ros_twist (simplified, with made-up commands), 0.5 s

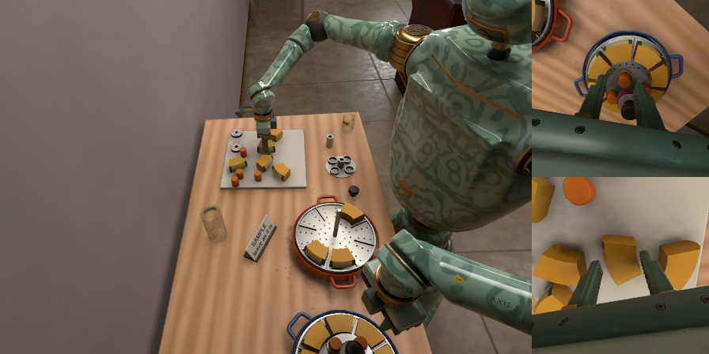R 438 -416 55, 0 0 -100, -30 -95 0, 50. L 421 301 227, 0 0 -100, -3 100 0, 36. Base. Camera 648 454 867, -15 -65 -75, -95 30 -7

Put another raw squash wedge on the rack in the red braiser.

right_twist: {linear: {x: 0.001, y: -0.001, z: -0.027}, angular: {x: 0.00, y: 0.01, z: 0.00}}
right_gripper: {position: 0.043}
left_twist: {linear: {x: 0.000, y: 0.000, z: 0.000}, angular: {x: 0.00, y: 0.00, z: 0.00}}
left_gripper: {position: 0.036}
cmd_vel: {linear: {x: 0.000, y: 0.000}, angular: {z: 0.000}}
